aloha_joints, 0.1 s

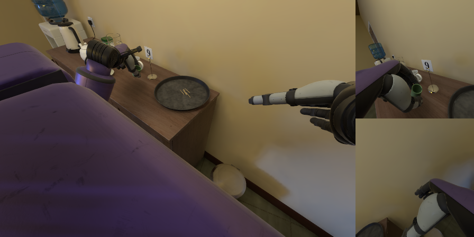R joints 85 21 -70 138 38 -110 154, 612 38 1136, 39 69 -61, 81 -58 -14, 168, tips 26 -19 216, 37 182 218, 7 183 219, -22 184 213, -49 181 180. L joints 4 32 36 135 12 -95 50, 591 787 976, 45 8 -89, -44 -85 -30, 37, tips 26 -50 218, 41 -111 219, 11 -115 219, -17 -75 98, -39 -73 89. Torso joints 405. Camera 120 52 1440, 52 45 -73, 65 -76 -1
[0.066, 0.567, 0.620, 2.361, 0.206, -1.655, 0.866, 0.22, 0.026, -0.050, 0.218, 0.041, -0.111, 0.219, 0.011, -0.115, 0.219, -0.017, -0.075, 0.098, -0.039, -0.073, 0.089, 1.489, 0.362, -1.215, 2.415, 0.668, -1.925, 2.681, 1.00, 0.026, -0.019, 0.216, 0.037, 0.182, 0.218, 0.007, 0.183, 0.219, -0.022, 0.184, 0.213, -0.049, 0.181, 0.180, 0.405]

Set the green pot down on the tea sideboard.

[0.074, 0.513, 0.689, 2.346, 0.194, -1.660, 0.925, 0.13, 0.027, -0.064, 0.214, 0.040, -0.105, 0.217, 0.011, -0.108, 0.217, -0.018, -0.075, 0.097, -0.038, -0.073, 0.089, 1.489, 0.362, -1.216, 2.415, 0.667, -1.925, 2.681, 1.00, 0.026, -0.018, 0.216, 0.037, 0.182, 0.218, 0.007, 0.183, 0.219, -0.022, 0.184, 0.213, -0.049, 0.181, 0.180, 0.405]
